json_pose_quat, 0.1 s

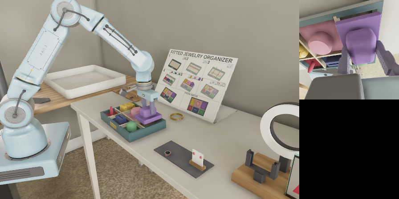R 549 30 90, -1 -1 -100, 44 -90 0, 45. Camera 443 -840 481, 13 92 -37, 99 -16 -5
{"arm": {"position": [0.549, 0.030, 0.090], "rotation": [0.003, 0.974, 0.228, -0.005], "gripper": 0.045}}

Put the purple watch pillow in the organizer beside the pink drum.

{"arm": {"position": [0.549, 0.029, 0.086], "rotation": [0.003, 0.975, 0.224, -0.003], "gripper": 0.035}}
